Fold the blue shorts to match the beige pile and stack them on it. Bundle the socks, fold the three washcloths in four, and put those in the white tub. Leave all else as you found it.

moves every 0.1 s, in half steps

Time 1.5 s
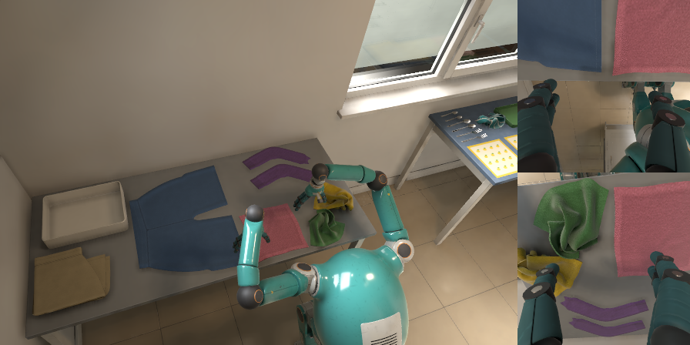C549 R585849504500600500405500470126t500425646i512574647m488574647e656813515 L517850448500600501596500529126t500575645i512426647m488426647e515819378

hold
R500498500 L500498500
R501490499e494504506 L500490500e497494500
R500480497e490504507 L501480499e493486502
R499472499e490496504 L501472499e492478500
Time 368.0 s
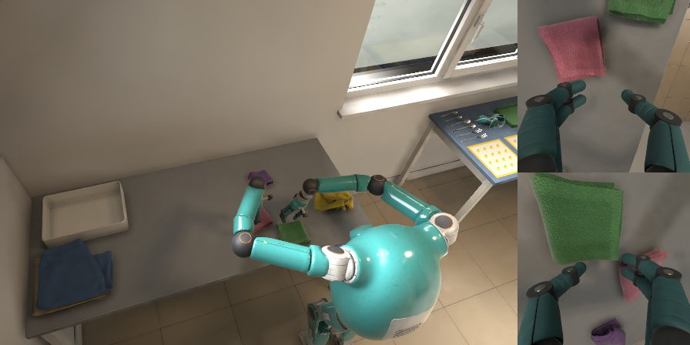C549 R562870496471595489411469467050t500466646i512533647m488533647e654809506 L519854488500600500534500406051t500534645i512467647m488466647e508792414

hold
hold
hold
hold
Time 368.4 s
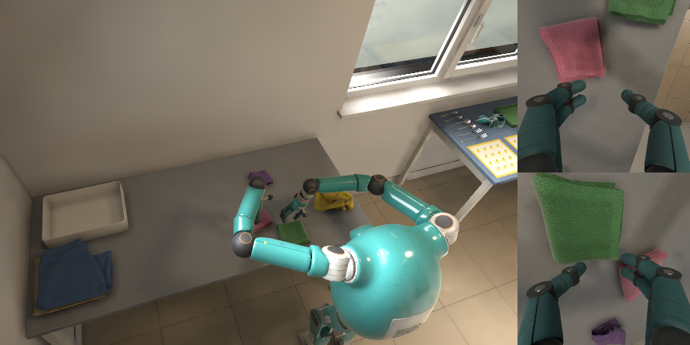C549 R562869496471595489411469467050t500466646i512533647m488533647e654809506 L519854488500600500534500406051t500534645i512467647m488466647e508792414

hold
hold
hold
R515496505501502498500t500501500m500499500 L509500504500496500500t500496500i500504500m500505500
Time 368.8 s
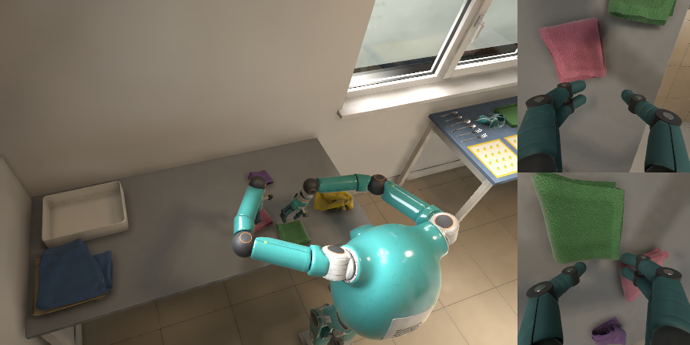C549 R563869496471595489411469467050t500466646i512533647m488533647e654809506 L519854488500600500534500406051t500534645i512467647m488466647e508792414

R534492511t500506499i500495499m500495499 L520500509500492500500t500493499i500506499m500506499
R552488517500504496500t500502500i500497500m500497500 L530502516500488500500t500498500i500503500m500503500
R564484519501506494500t500507498i500495499m500495499 L537502519500486500500t500492499i500507499m500507499
R573482523502508492500t500499500i500500501m500500501 L545502521500482500500t500500501i500500501m500500501
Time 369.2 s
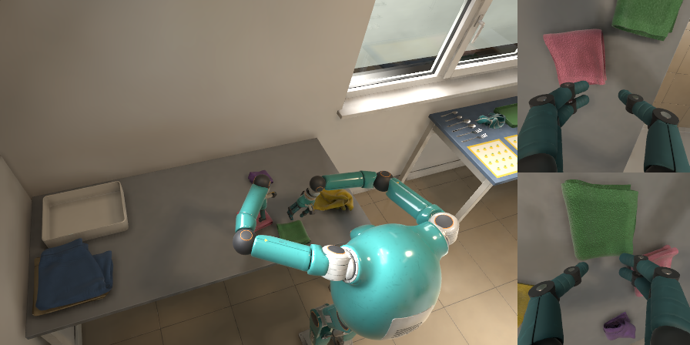C549 R573867499474596491409472469043t500470645i512530646m488529646e663808511 L525855491500600500542500409040t500529645i512472646m488472646e509793418

R579480525502508492500m500501500 L551504524500480500500i500499500m500499500
R582480527502508492500t500497501 L554506527500480500500
R584482528502508492500m500501500e569478527 L555508528502480501500t500502500i500499500
R583484530502510492500 L559508530502480501500
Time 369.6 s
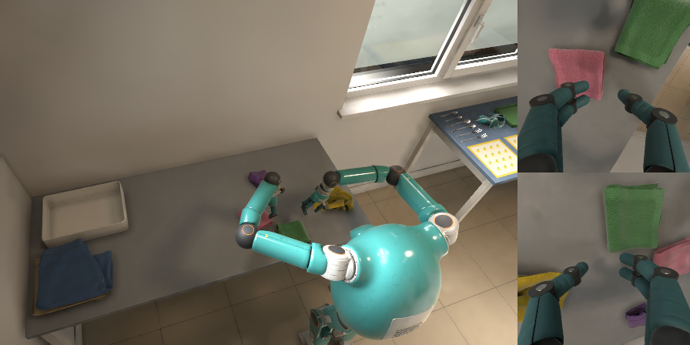C549 R590863505478597494406477475045t500468645i512531647m488530646e678805518 L536856497500600500555500416041t500529646i512471646m488471646e511796426

R583484530502510492500 L561508530500480500500
R583486530500508491500 L561510530500480500500
R583488530500508491500 L563510531500480500500
R582490532502508492500 L565512532500478500500
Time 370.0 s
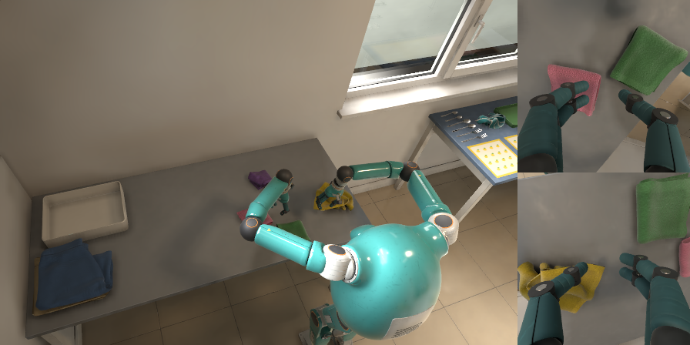C549 R606860511483598496404482480045t500468645i512531647m488530647e693801521 L548858502500600500566500424042t500530645i512471647m488471646e515800437

R582490532502508492500 L565512535502478501500
R584494532502510492500 L567512536503478499500
R584496532502512492500e568480496 L568514534501478498500
R584498532500516491500 L570516535500474500500
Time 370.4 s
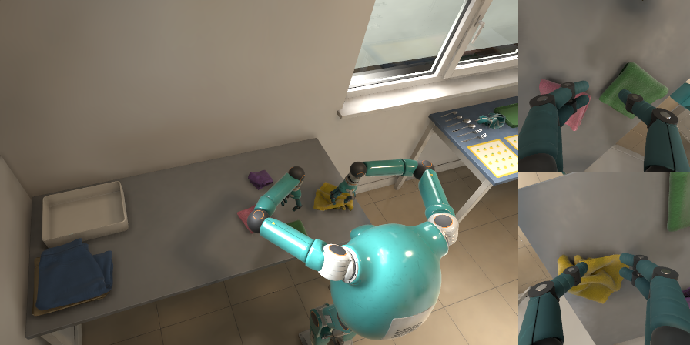C549 R625858518488599498402488487045t500468645i512531647m488530647e709798521 L562860510500600500577500436042t500530645i512471647m488471646e523804448

R582498533499520493500 L574516536502470501500
R581502535499522493500 L575520539502468501500
R580500537501522494500 L576522540502468501500
R577500538500522496500 L576524540500468500500
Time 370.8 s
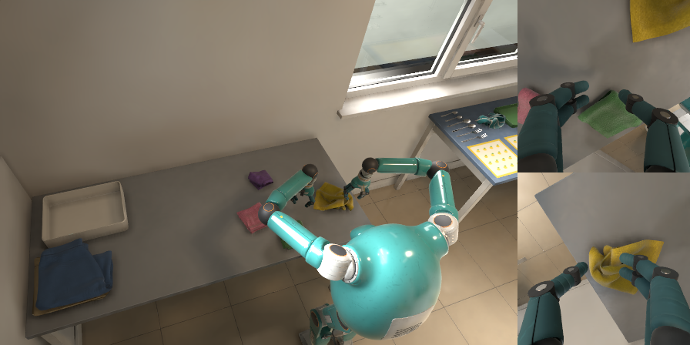C549 R645858527493600500400493504045t500468645i512531647m488530647e723796519 L580865519500600500591500458042t500530645i512471647m488471646e534808460

R575500537498522495500 L578524541501470498500
R574500536499522493500 L576526540502470501500
R570500535501520494500 L575528539502470501500
R564500534500520496500 L570526535502474501500
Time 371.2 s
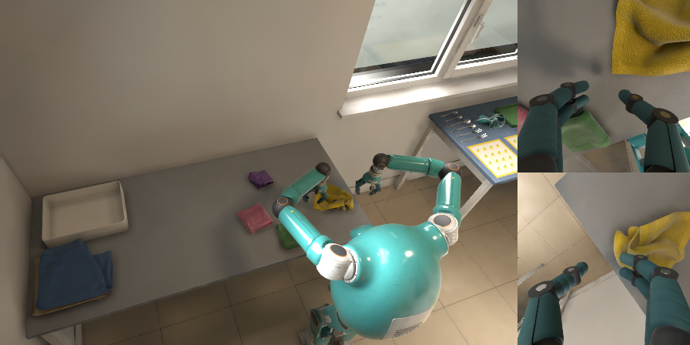C549 R661858535497600500402497520045t500468645i512531647m488530647e734794514 L597871527500600499598500480042t500530645i512471647m488471646e549812470

R555500530500518496500e529486485 L563522531502478501500
R542500524500512496500 L550518525503482499500
R532498517499508497500 L535514520503486499500
R518500508 L519508511
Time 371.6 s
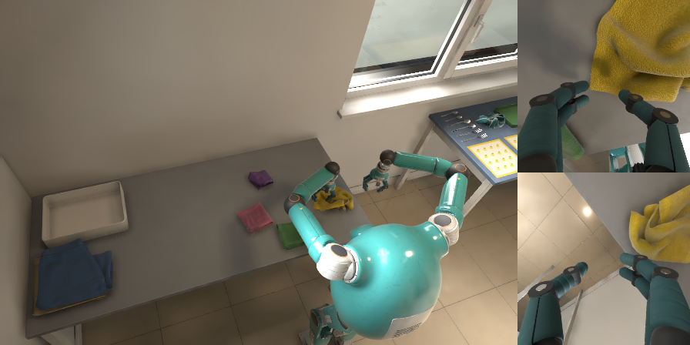C549 R670858540500600500404500529045t500468645i512531647m488530647e740792512 L608874532500600500600500493042t500530645i512471647m488471646e561814475

R505500503501502498500 L507502503500498500500
hold
hold
hold
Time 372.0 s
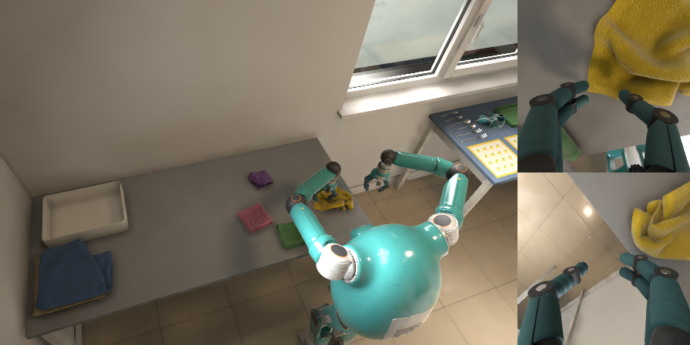C549 R671858541500600500405500531045t500468645i512531647m488530647e740792512 L609875533500600500600500495042t500530645i512471647m488471646e562814476

hold
L500502500
L500506500
L502510501
L503514499500502500500
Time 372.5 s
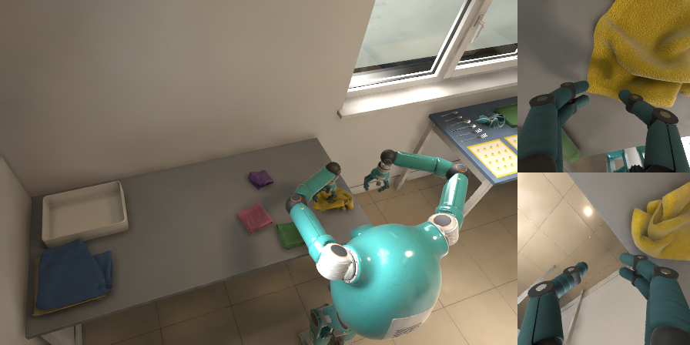C549 R671858541501600500405501531045t500468645i512531647m488530647e740792512 L609876533500600500600500495042t500530645i512471647m488471646e562814476

L503516499
L503516499501502503500
L503518499
L501518498
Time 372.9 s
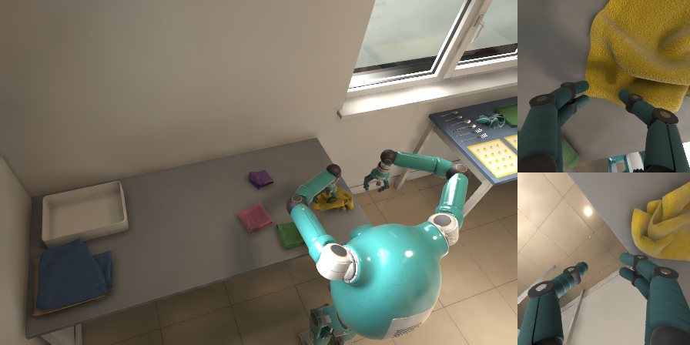C549 R671858541500600500405500531045t500468645i512531647m488530647e740792512 L610880533499600500600501494042t500530645i512471647m488471646e563816476

L500518500500502500500
L502516501
L503518499499502502500
L503518499
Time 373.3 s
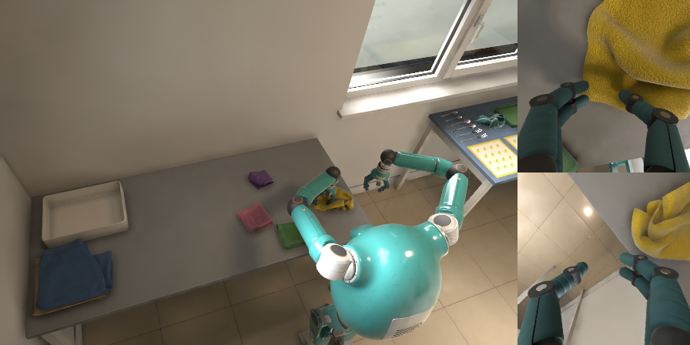C549 R671858541500600500405500531045t500468645i512531647m488530647e740792512 L610884533498600500600502492042t500530645i512471647m488471646e564818475

L503516499
L503514499
L500510500502502501500
L500508500
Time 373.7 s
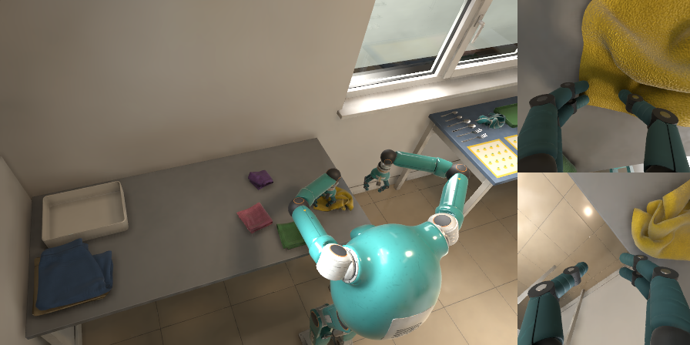C549 R671858541500600500405500531045t500468645i512531647m488530647e740792512 L611887533498600500600502492042t500530645i512471647m488471646e565819475

hold
hold
Lt500496500i500504500m500504500
Li500505500
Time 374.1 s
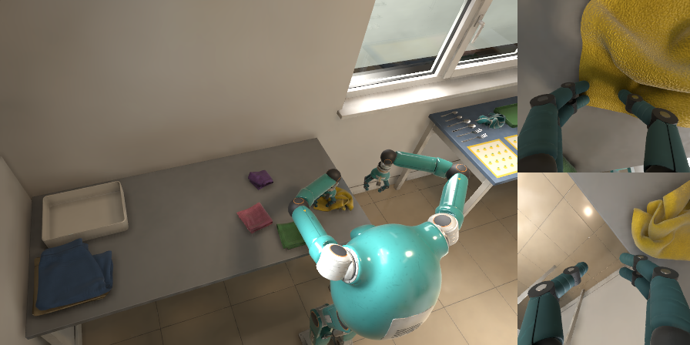C549 R671858541500600500405501531045t500468645i512531647m488530647e740792512 L611887533498600501600502491039t500529645i512473647m488472646e565819475

L500502500t500495500i500505500m500505500
Lt500495500i500505500m500504500
Li500505500m500504500
Lt500495500i500505500m500504500
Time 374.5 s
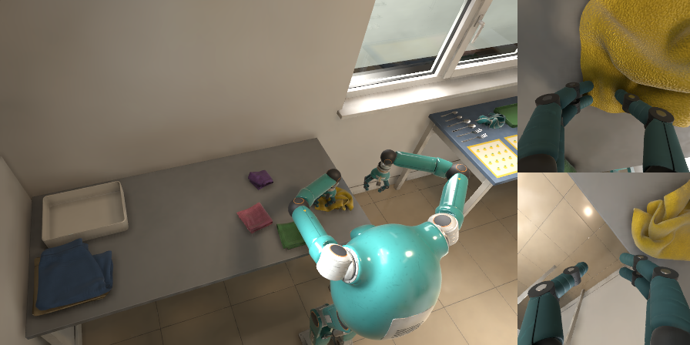C549 R671858541500600500405501531045t500468645i512531647m488530647e740792512 L611887533498600501600502491031t500525645i512477647m488477646e565819475

Lt500495500i500505500m500504500
Li500505500m500504500
Lt500495500i500505500m500504500
Lt500495500i500505500m500504500
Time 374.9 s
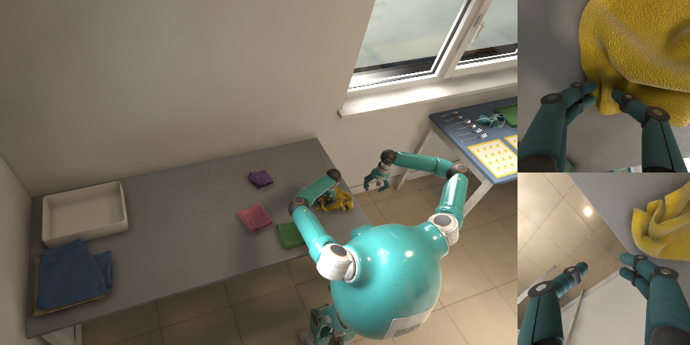C549 R671858541500600500405500531045t500468645i512531647m488530647e740792512 L611887533498600501600502491020t500519645i512483647m488482646e565819475

L500504500t500495500i500505500m500504500
Lt500495500i500505500m500504500
Lt500495500i500505500m500504500
Lt500495500i500506500m500505500
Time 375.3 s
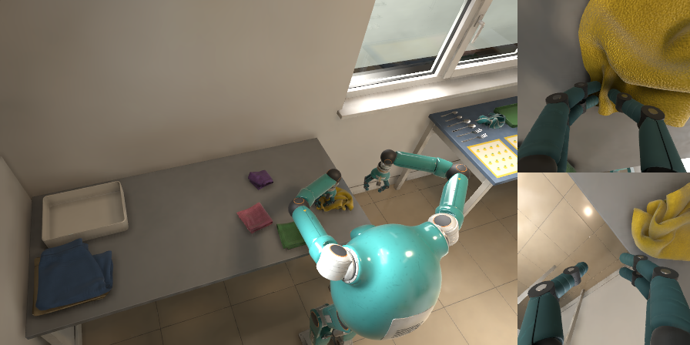C549 R671858541500600500405500531045t500468645i512531647m488530647e740792512 L611887533498600501600502491010t500514645i512488647m488486646e565819475

Lt500495500i500506500m500505500
Lt500495500i500506499m500505500
Lt500495500i500507499m500505500
Lt500499500i500507499m500505500
L498504499i500503499m500506499
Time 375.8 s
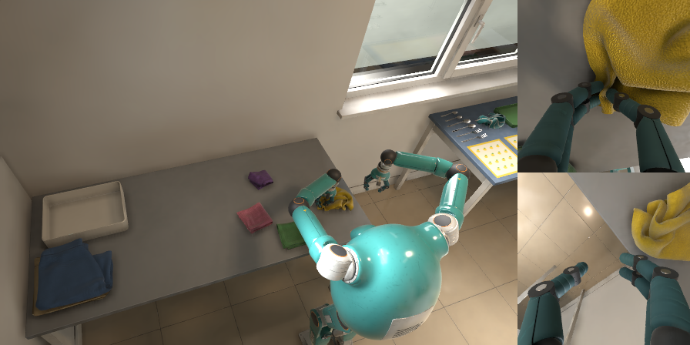C549 R671858541500600500405500531045t500468645i512531647m488530647e740792512 L611887533498600501600503491004t500512647i512492648m488490647e565819475

Lm500507499
Lm500507499
Lm500507499
Lt500492497i500507497m500507497
Lt500480490i500516492m500515492
Lt500470483i500523488m500523487
Lt500469481i500525486m500525486
Lm500524486
hold
L503504499
hold
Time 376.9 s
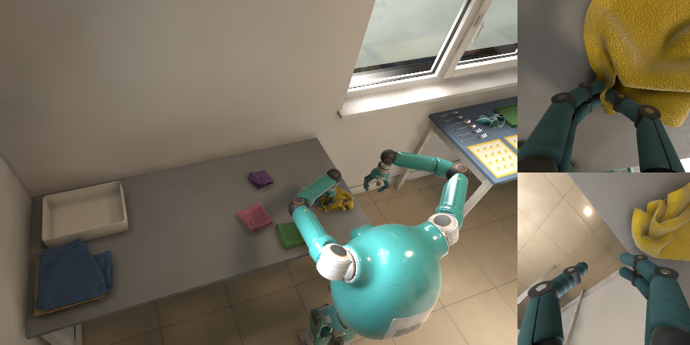C549 R671858541500600500405500531045t500468645i512531647m488530647e740792512 L611887533497600501600503491000t500511645i512493647m488493647e565819475

L503504499
L504504500
hold
L505504498
hold
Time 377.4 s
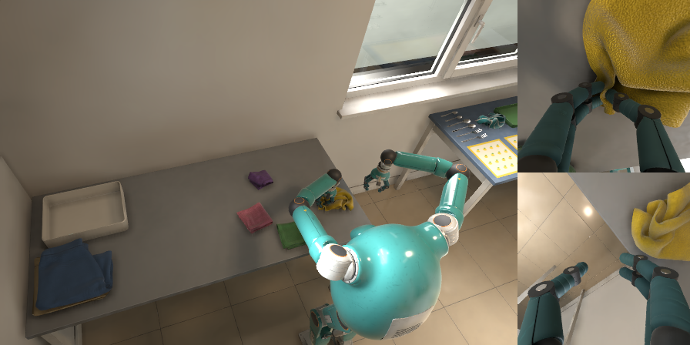C549 R671858541500600500405500531045t500468645i512531647m488530647e740792512 L611887533497600501600503491000t500511645i512493647m488493647e566819475

L505504498
hold
L505504498
hold
L505504498
hold
L504504500
hold
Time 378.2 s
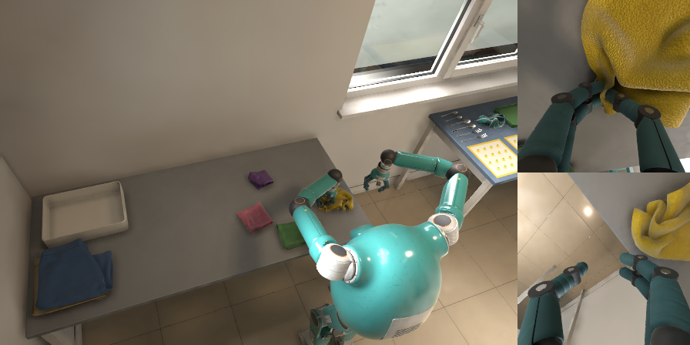C549 R671858541501600500405500531045t500468645i512531647m488530647e740792512 L612887533497600501600503491000t500511645i512493647m488493647e566819476

hold
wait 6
L502496496
L501490494501502498500
L497482492503502499500
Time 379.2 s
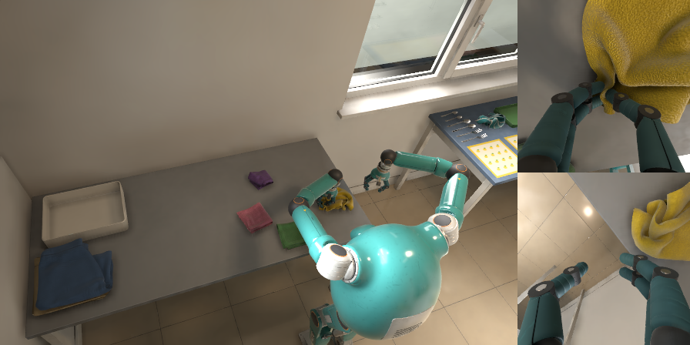C549 R671858541500600500405500531045t500468645i512531647m488530647e740792512 L612886532498600501600502490000t500511645i512493647m488493647e565819475

L494474489505502498500
L492472483505504498500
L489474477505506498500
L487480470505506498500
